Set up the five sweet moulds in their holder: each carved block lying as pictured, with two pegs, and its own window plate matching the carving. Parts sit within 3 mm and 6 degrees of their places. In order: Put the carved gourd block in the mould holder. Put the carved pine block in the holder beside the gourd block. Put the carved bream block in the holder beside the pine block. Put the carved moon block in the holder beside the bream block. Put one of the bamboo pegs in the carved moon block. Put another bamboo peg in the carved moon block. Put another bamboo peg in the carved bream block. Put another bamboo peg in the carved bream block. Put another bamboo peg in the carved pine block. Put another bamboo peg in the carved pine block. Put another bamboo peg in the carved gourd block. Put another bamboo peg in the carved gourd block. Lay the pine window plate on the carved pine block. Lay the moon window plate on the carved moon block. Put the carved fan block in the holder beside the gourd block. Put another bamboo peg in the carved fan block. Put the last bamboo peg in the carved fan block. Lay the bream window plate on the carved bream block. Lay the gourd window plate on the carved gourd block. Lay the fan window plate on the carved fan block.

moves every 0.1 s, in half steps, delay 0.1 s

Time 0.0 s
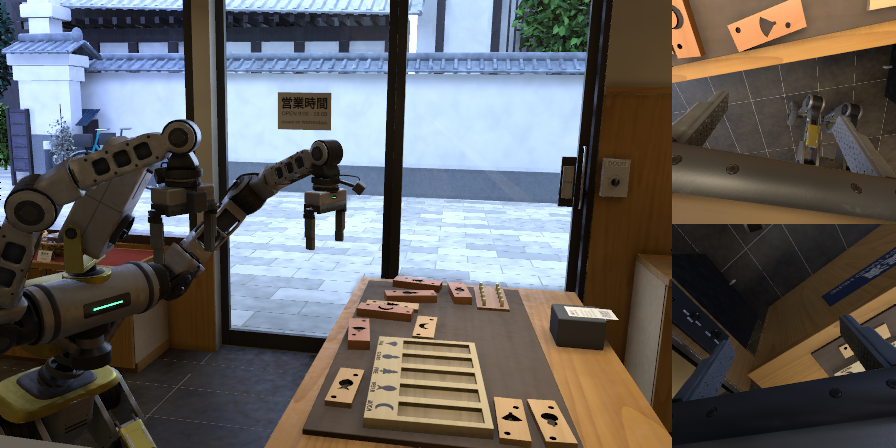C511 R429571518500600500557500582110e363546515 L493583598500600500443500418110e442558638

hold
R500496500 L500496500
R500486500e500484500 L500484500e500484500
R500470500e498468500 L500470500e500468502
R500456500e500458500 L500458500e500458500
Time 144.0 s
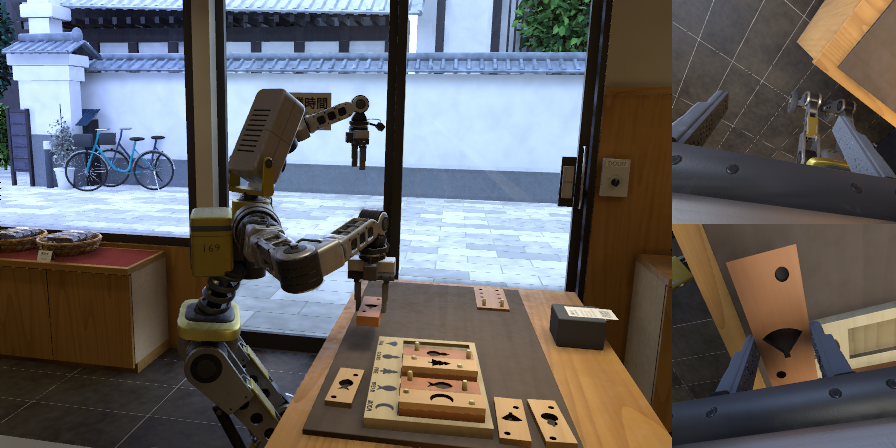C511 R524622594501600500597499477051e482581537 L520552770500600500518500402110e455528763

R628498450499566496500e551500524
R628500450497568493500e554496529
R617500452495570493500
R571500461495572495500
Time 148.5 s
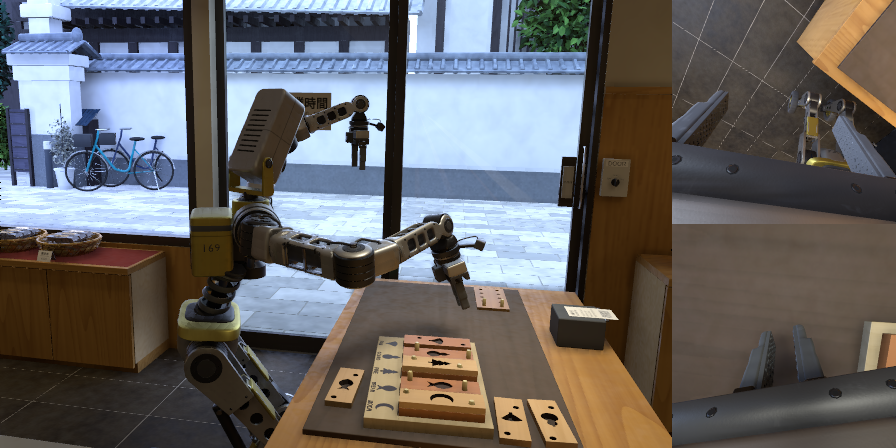C511 R583623611538592505515500401020e510585559 L520552770500600500518500402110e455528763

R567496610509476467500
R568496608509478467500
R563496601511478469500
R554496592510480473500
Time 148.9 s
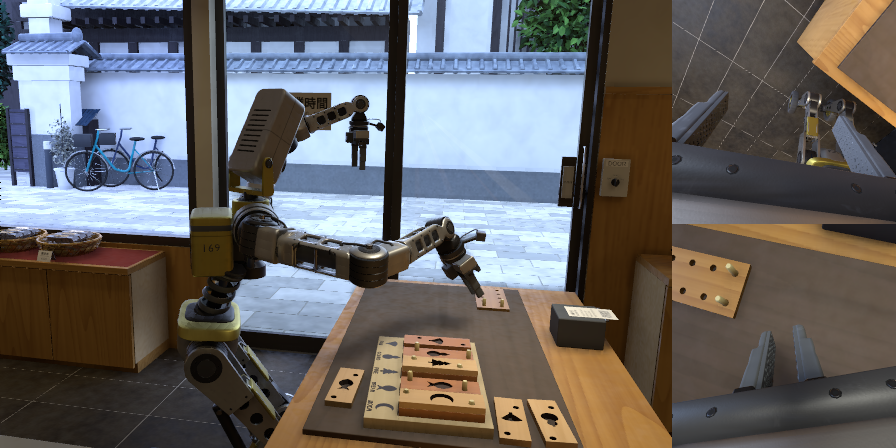C511 R596622631554582517530500405020e518588571 L520552770500600500518500402110e455528763

R542498566507486481500e514508539
R528498543506490489500e508504526
R513498518503496492500e504500511
R503502505
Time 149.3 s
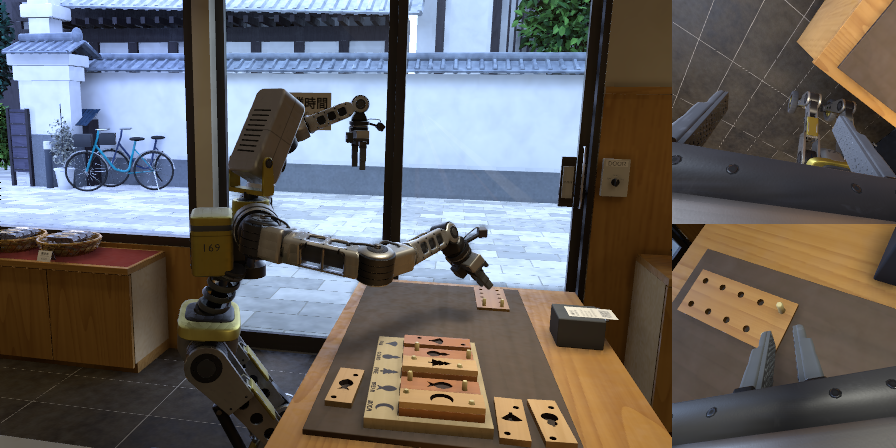C511 R607621650564571530542500409020e522590581 L520552770500600500518500402110e455528763

R502500498500500500500
hold
hold
hold
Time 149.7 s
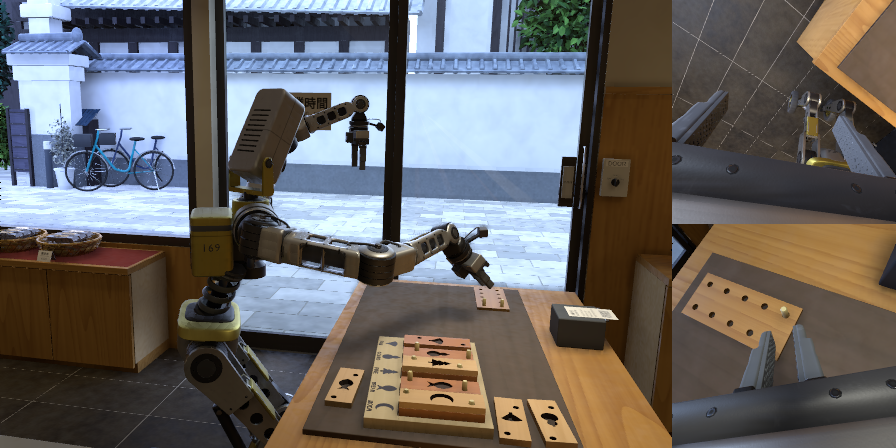C511 R607621650565570531543500410020e522590581 L520552770500600500518500402110e455528763

hold
R498502498
hold
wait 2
R510512504
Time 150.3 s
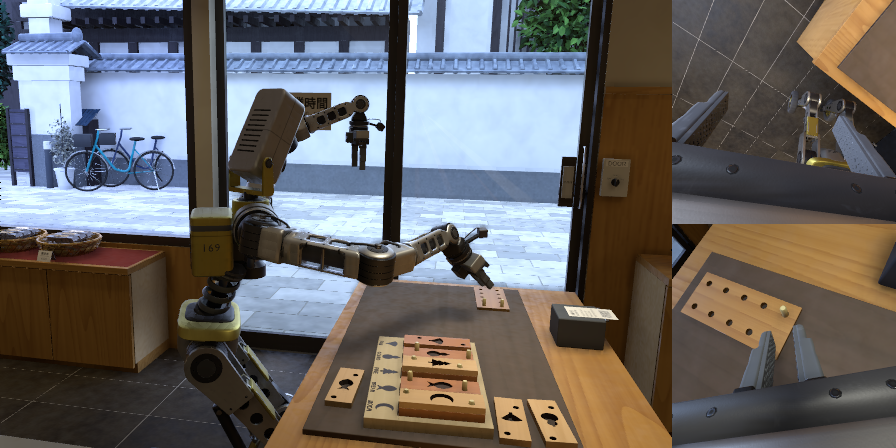C511 R607622650565570531543500410020e522590581 L520552770500600500518500402110e455528763

R521524509
R534538518
R541544521
R539544521
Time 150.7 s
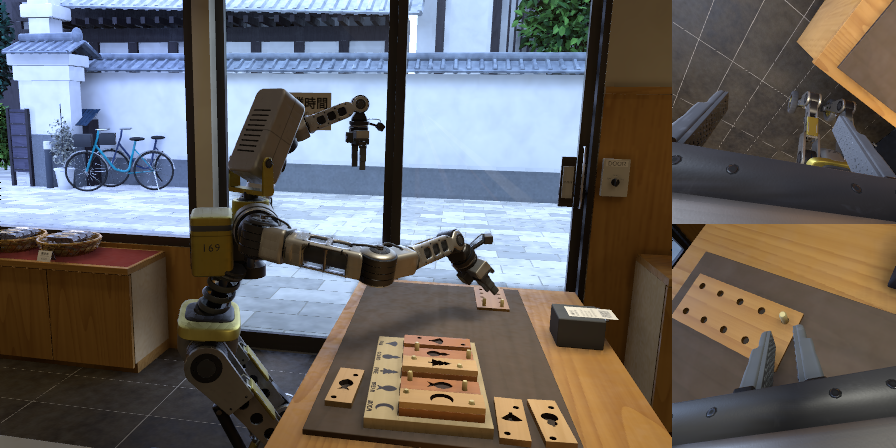C511 R612628653565570531543500410020e523592585 L520552770500600500518500402110e455528763

R534538518
R526528512
R519520509
R511510506
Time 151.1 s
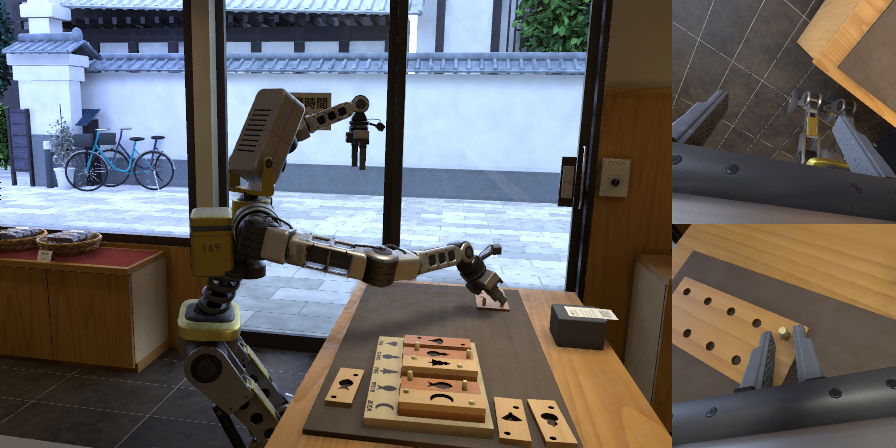C511 R619635656565570531543500410020e525595596 L520552770500600500518500402110e455528763

R504504503
hold
hold
R500500498500500500480
hold
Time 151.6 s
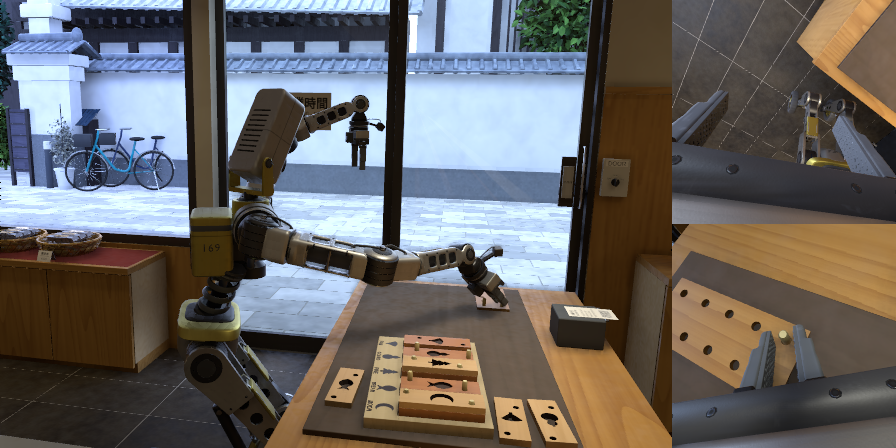C511 R620636656565570531543500410020e525595598 L520552770500600500518500402110e455528763

hold
hold
R500496500
R500478500
R498456498
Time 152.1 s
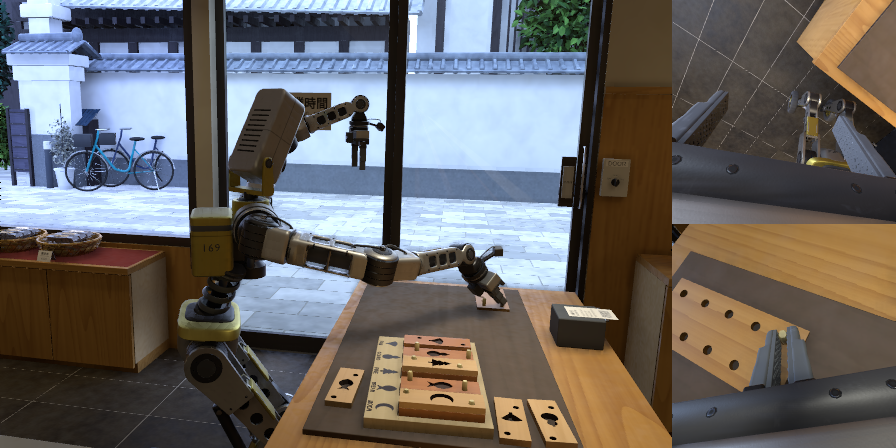C511 R620635656565570531543500410009e525595598 L520552770500600500518500402110e455528763

R486430486
R469418467
R445440436
R425474413
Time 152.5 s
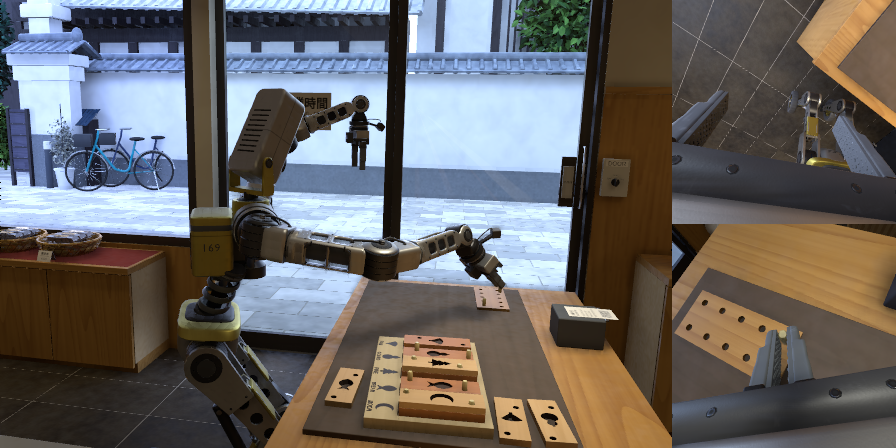C511 R615621651565569531543500410009e525590591 L520552770500600500518500402110e455528763

R413496401
R409502400
R411502401
R411504401
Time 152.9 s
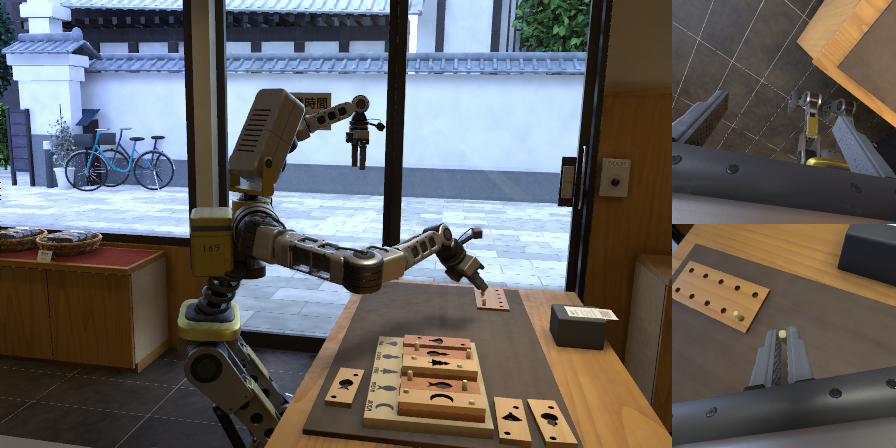C511 R597619630565569531543500410009e514590564 L520552770500600500518500402110e455528763

R411502401
R411502401
R409504400
R411502401
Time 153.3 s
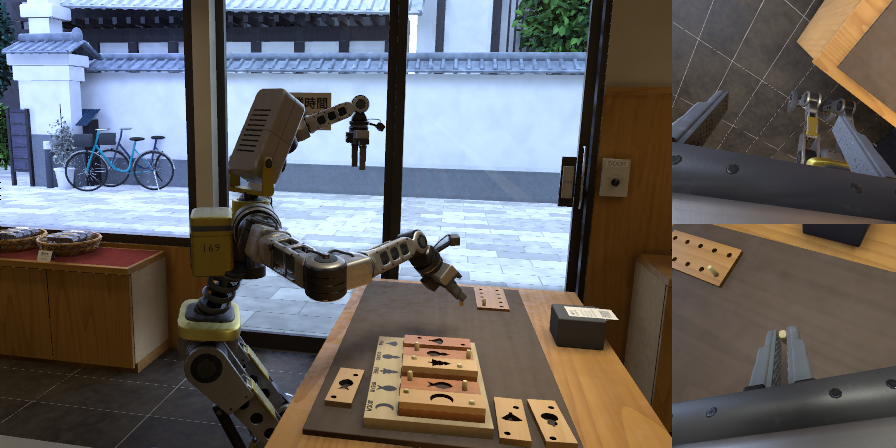C511 R578619609565569531543500410009e494587544 L520552770500600500518500402110e455528763

R411502399
R411504401
R416504405e368460477
R427508415e386472492
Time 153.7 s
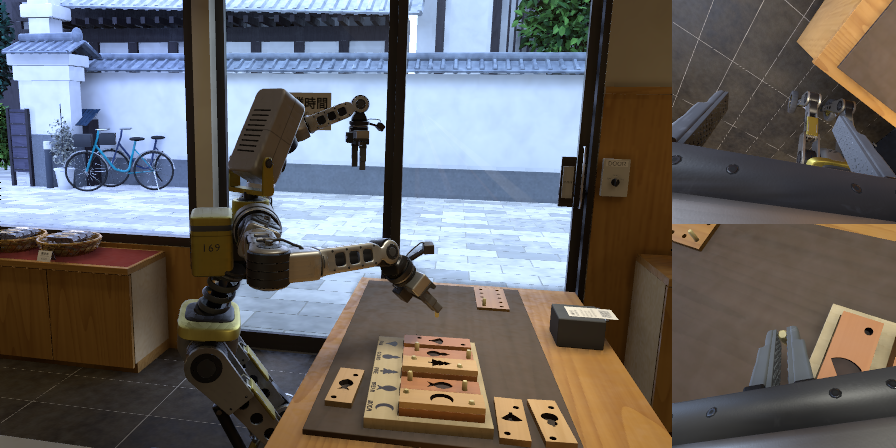C511 R558619588565570531543500410009e466579532 L520552770500600500518500402110e455528763

R450516443e425480500
R473526469e463488502
R490520488
R499506496
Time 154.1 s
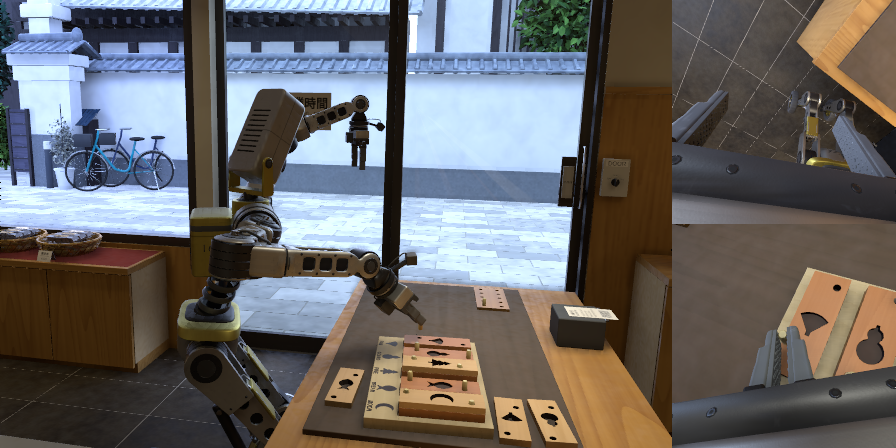C511 R549623577565570531543500410009e448574532 L520552770500600500518500402110e455528763

hold
hold
R498508498
R498516498
R498522498
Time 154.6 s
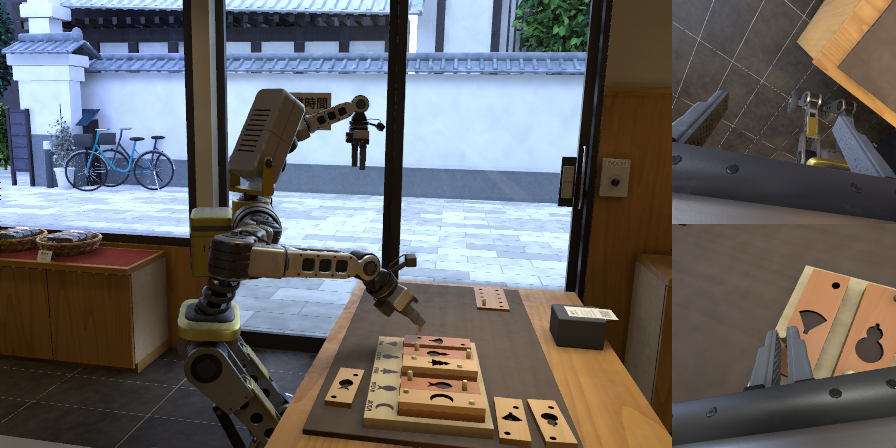C511 R549624577565570531543500410009e448574532 L520552770500600500518500402110e455528763

R500522500
R500524500
R500522500
R500514500
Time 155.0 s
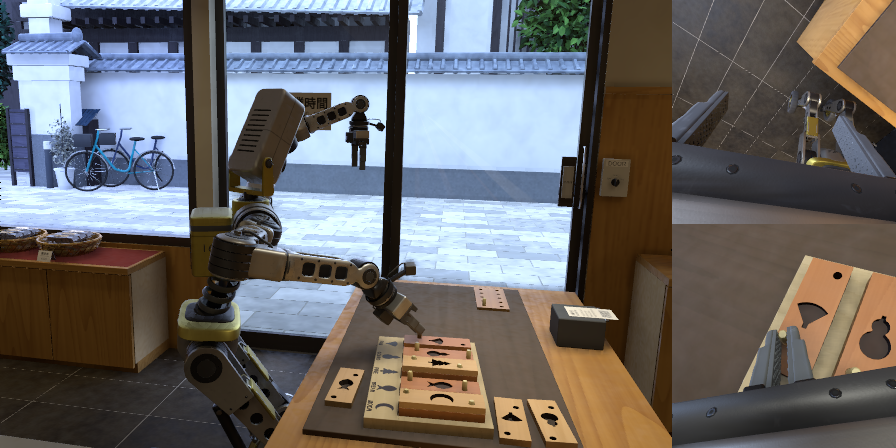C511 R549629577565570531543500410009e449574532 L520552770500600500518500402110e455528763

hold
hold
R500502500500500500512
hold
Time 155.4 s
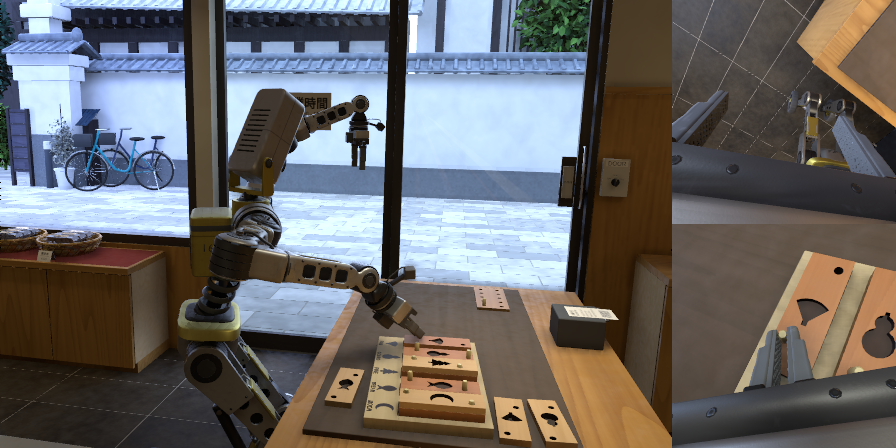C511 R549630577565569531543500410009e449574532 L520552770500600500518500402110e455528763

hold
hold
R500488500
R502468500
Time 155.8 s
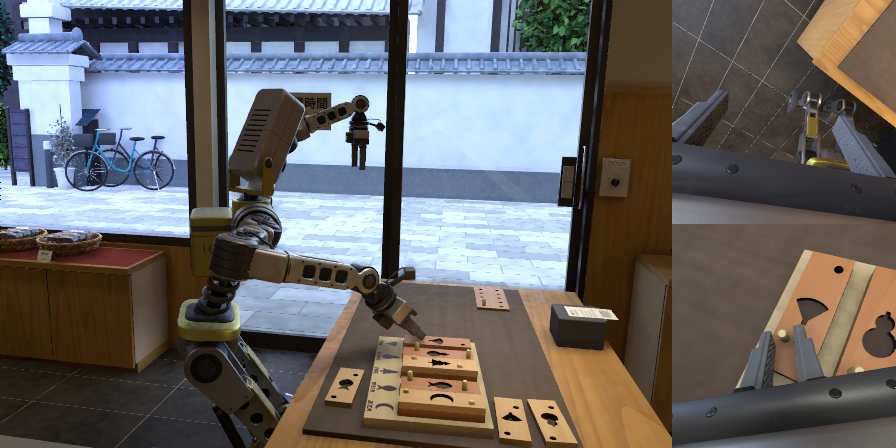C511 R549630577565570531543500410021e449574532 L520552770500600500518500402110e455528763

R517460521500500502500
R541464557497500506500
R563478587497500508500
R573490601497500508500
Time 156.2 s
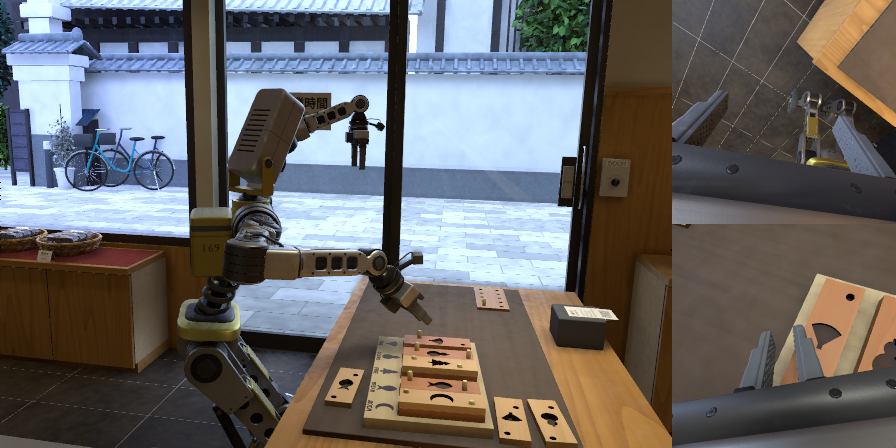C511 R554623585563572530543500410021e455576531 L520552770500600500518500402110e455528763

R576498605497500508505
R578500608495500507500
R578500610495500507500e638530573
R576500609497500508500e626518585
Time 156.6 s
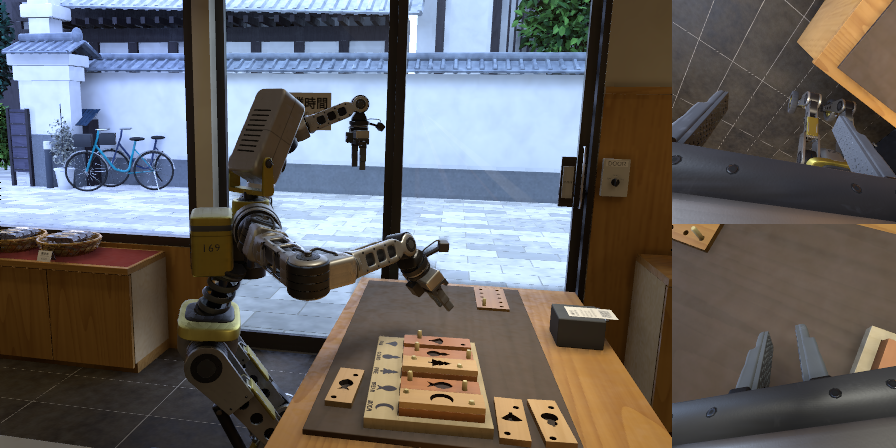C511 R571622607558576528543500410026e485585539 L520552770500600500518500402110e455528763

R576500609497500508500
R576500609497500508500
R576500609495500507500
R576502607495500507500
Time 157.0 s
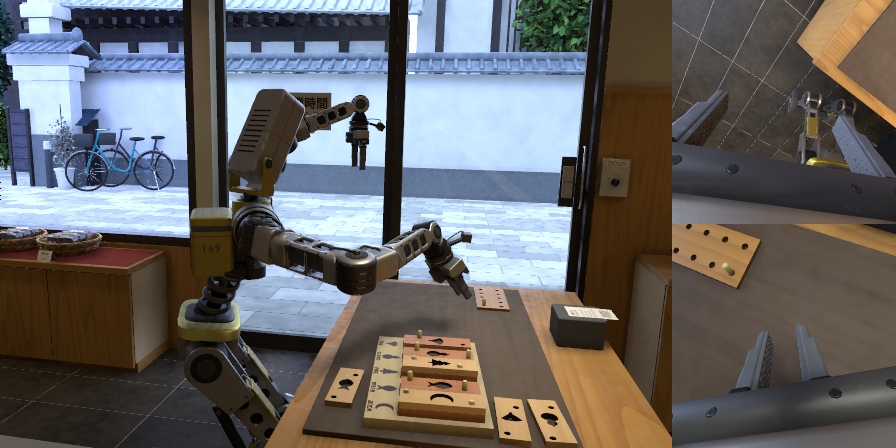C511 R588622631553581526543500410026e510588559 L520552770500600500518500402110e455528763

R574502605497498508500
R569504598497498508500
R561512585497500506500
R543534558
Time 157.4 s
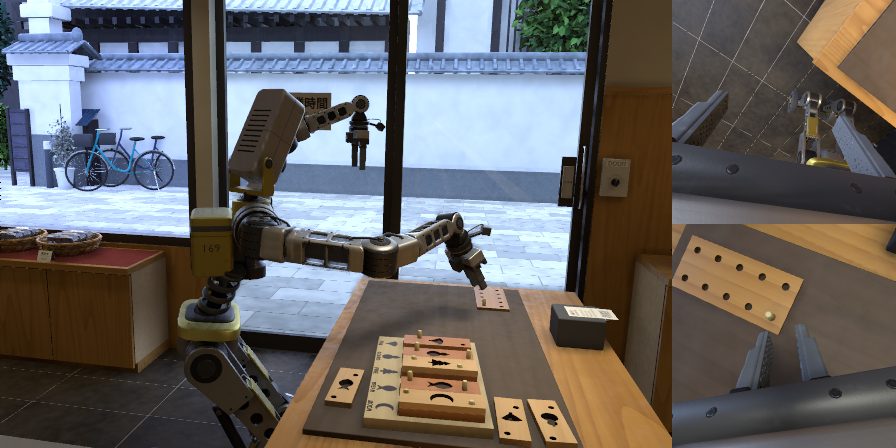C511 R603623652548585523543500410026e524587587 L520552770500600500518500402110e455528763

R525552532500500500500
R511554510
R504542503
R500532498
